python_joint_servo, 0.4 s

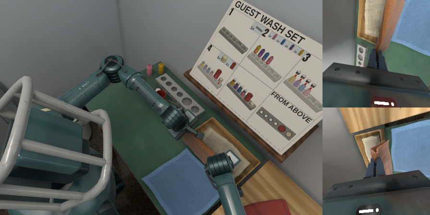R joints 112 56 -105 118 -104 73 -26, 494 -224 182, 49 1 -87, -87 0 -49, 4. L joints 101 12 -91 99 71 -87 -3, 493 -26 182, 50 0 -87, -87 0 -50, 4. Torso joints 281. Base. Camera 112 -287 939, 38 44 -81, 79 -61 4
right.servo_j([1.953, 0.982, -1.827, 2.066, -1.809, 1.282, -0.446])
right.gripper.move(0.004)
left.servo_j([1.757, 0.208, -1.594, 1.721, 1.236, -1.525, -0.048])
left.gripper.move(0.004)
torso.move(0.281)
base.move(0.000, 0.000, 0.000)

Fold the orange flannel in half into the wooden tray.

right.servo_j([1.925, 1.015, -1.841, 2.105, -1.991, 1.217, -0.379])
right.gripper.move(0.000)
left.servo_j([1.761, 0.185, -1.643, 1.737, 1.089, -1.496, 0.015])
left.gripper.move(0.000)
